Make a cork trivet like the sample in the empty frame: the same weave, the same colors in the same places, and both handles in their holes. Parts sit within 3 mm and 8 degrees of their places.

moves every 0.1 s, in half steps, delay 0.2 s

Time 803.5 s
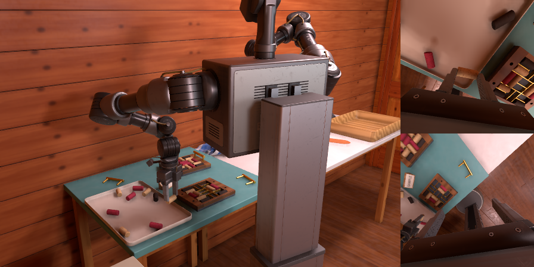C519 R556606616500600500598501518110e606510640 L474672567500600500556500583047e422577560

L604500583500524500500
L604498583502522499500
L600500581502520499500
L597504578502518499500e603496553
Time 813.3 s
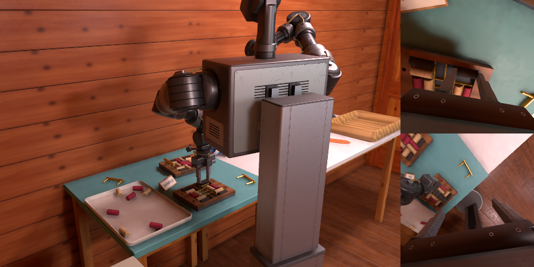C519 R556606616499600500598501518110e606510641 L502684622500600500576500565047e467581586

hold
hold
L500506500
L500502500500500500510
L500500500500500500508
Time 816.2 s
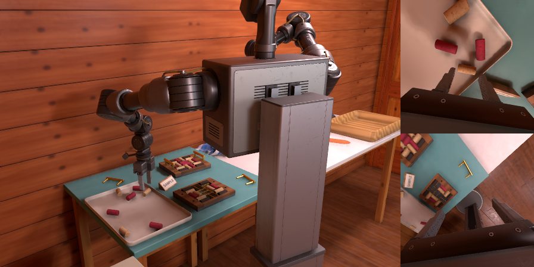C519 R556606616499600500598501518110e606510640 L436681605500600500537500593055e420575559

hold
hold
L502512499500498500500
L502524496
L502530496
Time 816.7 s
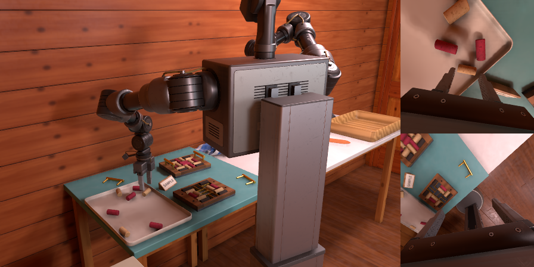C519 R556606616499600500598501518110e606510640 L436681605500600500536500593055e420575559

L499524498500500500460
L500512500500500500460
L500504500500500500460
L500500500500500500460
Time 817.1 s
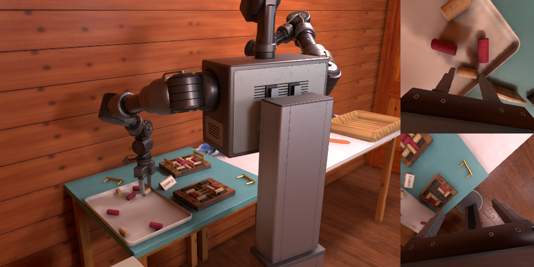C519 R556606616499600500598501518110e606510640 L437686604500600500536500593048e422578559

L500496500500500500490
L502478499500500500490
L507456499501500502490
L524442504501502502500e490458503
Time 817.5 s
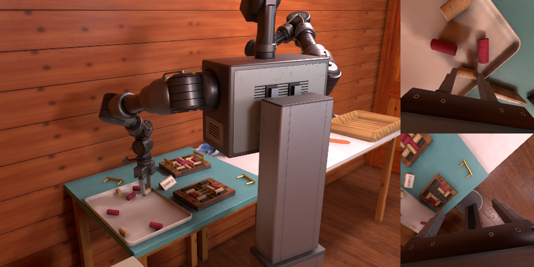C519 R556606616499600500598501518110e606510640 L437685604500600500536500593047e421578559

L546442509500508500500e503462516
L578454514499516498500e521474532
L605470518497524500500e539488545
L627484523498530501500e561496562
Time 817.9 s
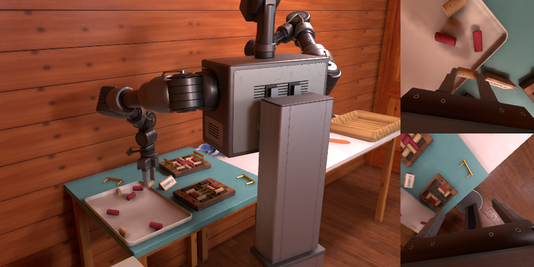C519 R556606616500600500598500518110e606510641 L445674606500600501541499591047e421571561

L634494525500532500500e572500566
L635498524500534500500
L635500524500534500500
L635500524500532500500
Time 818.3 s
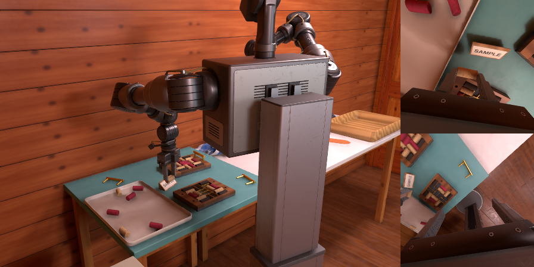C519 R556607616499600500598501518110e606510641 L470672610500600500559500581047e434571573

L630504523500530500500
L615508520500522500500
L596512517500516500500
L567518512
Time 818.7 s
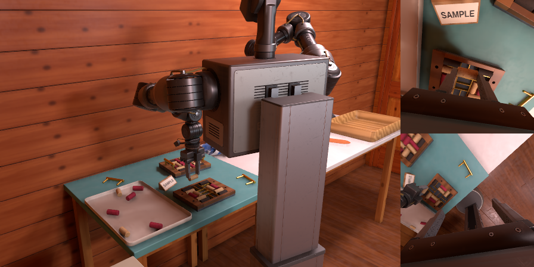C519 R556606616499600500598501518110e606510640 L493673614499600500573501568047e449572582

L539524507
L517522502
L504514499502500499500
hold
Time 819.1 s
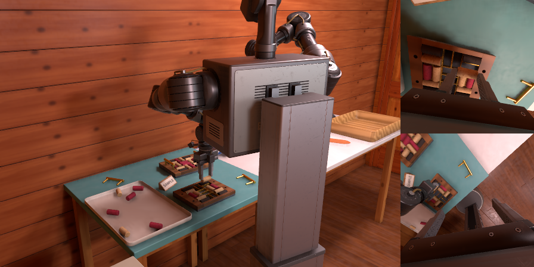C519 R556606616499600500598501518110e606510640 L505677616499600500576501565047e463577586

hold
hold
hold
hold
L501508504
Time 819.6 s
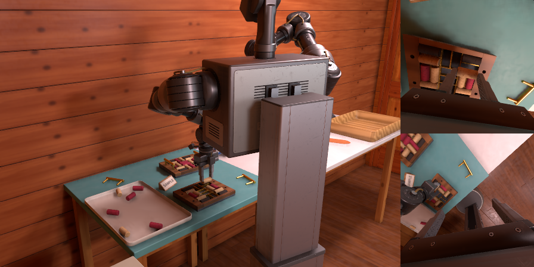C519 R556606616499600500598501518110e606510640 L505678616500600500576500565047e463577586

L502518506
L505524506
L507524505
L504524502
L502522499
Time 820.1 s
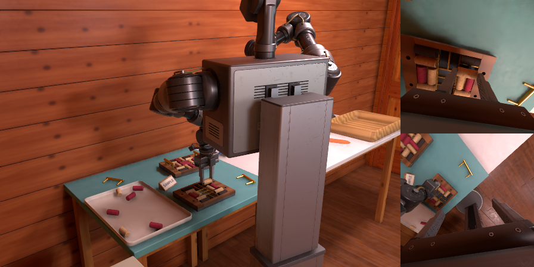C519 R556606616499600500598501518110e606510640 L506681617500600500576500565047e466580586

L500518500
L500512500
L500508500
hold
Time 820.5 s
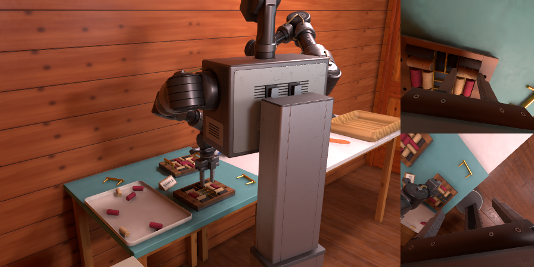C519 R556606616499600500598501518110e606510641 L506685617500600500576500565047e467582585

hold
L500504500
L500502500500498500510
L500500500500498500508
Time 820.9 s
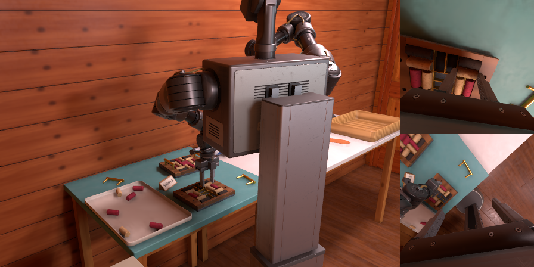C519 R556606616499600500598501518110e606510641 L506685617500600500576500565047e467582585

hold
hold
L500498500
L497486500
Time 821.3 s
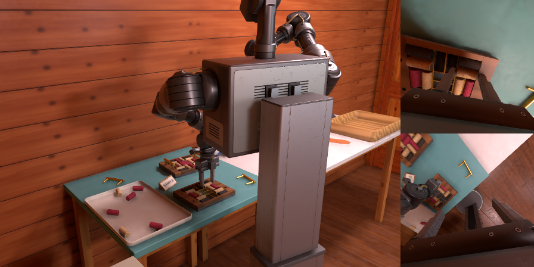C519 R556607616499600500598501518110e606510640 L506685617500600500576500565055e466582585

L492472499
L470472498500502500500
L446482497500506500500e457474494
L417492496499514498500
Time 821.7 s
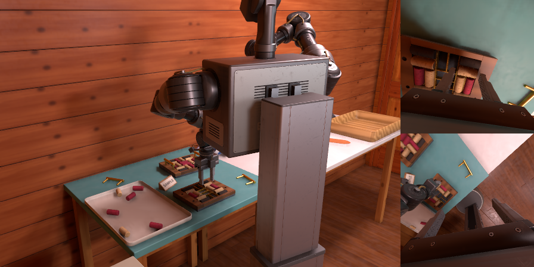C519 R556606616499600500598501518110e606510640 L504681617500600500576500565055e464580586

L397494497499524498500
L380496495500534500500
L370496495500542500500
L367498495500544500500
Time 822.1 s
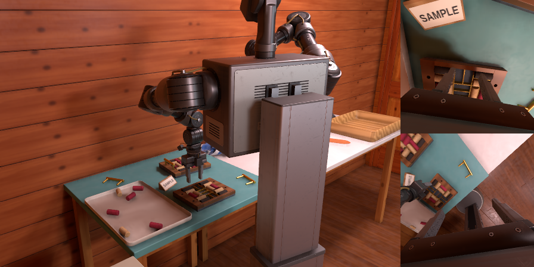C519 R556607616499600500598501518110e606510641 L485679617500600500585500553055e450575582

L365498496500544500500
L366500493500544500500
L364498495500544500500
L370498495500542500500e451490462
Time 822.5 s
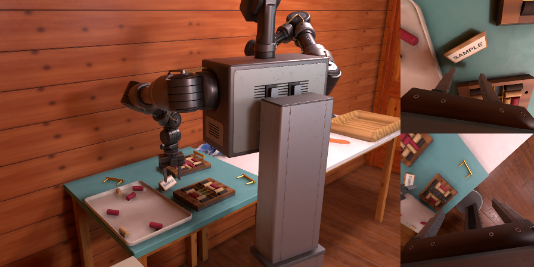C519 R556606616499600500598501518110e606510641 L459679616500600500597500526055e436570575

L375498496500538500500e457506463
L390500495500528500500
L411502495501516502500
L438504497
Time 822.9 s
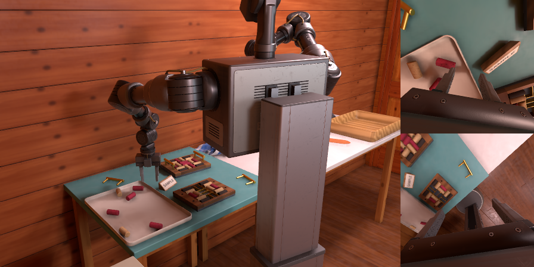C519 R556607616499600500598501518110e606510641 L437679615500600500600500502055e429569570

L460506499
L482508500500500500500
L494508499
L500506500
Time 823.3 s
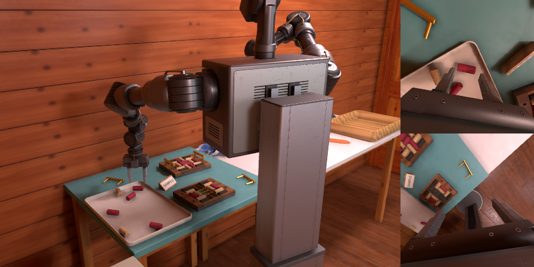C519 R556606616499600500598501518110e606510640 L425680615500600500600500498055e426571567

hold
hold
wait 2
L502512499
L502524499
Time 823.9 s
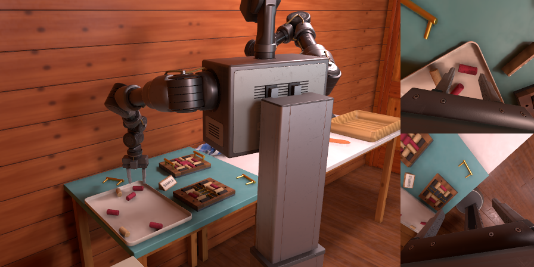C519 R556606616499600500598501518110e606510640 L425681615500600500600500498055e427571567

L502528499
L501522502500500500460
L501512502500500500460
L500506500500500500460
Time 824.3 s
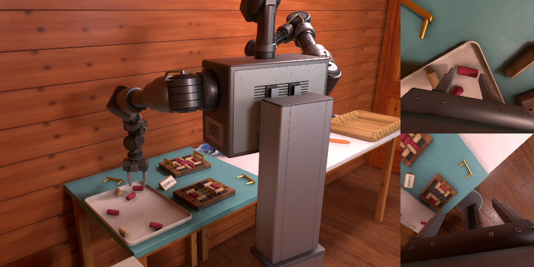C519 R556606616499600500598501518110e606510640 L425685615500600500600500498055e429575567

L500500497500500500460
L500500497500500500490
L500500500500500500490
L500496500500500500490
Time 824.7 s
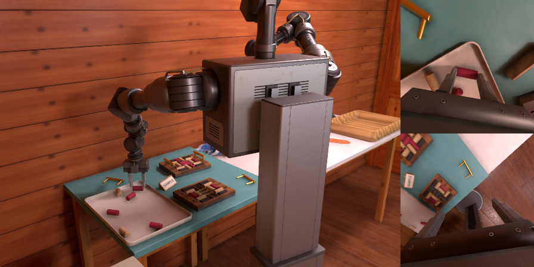C519 R556606616499600500598501518110e606510640 L425686614500600500600500498047e429575567

L503478500
L507458499
L523444499500506500500
L545444495500514500500
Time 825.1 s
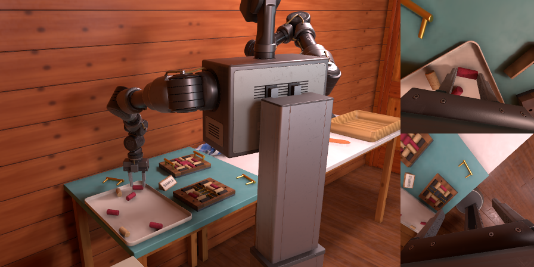C519 R556607616499600500598501518110e606510640 L426682615500600500600500498047e427572567

L576452492500528500500
L603466491500540500500
L625482488499550498500
L632494488499554498500
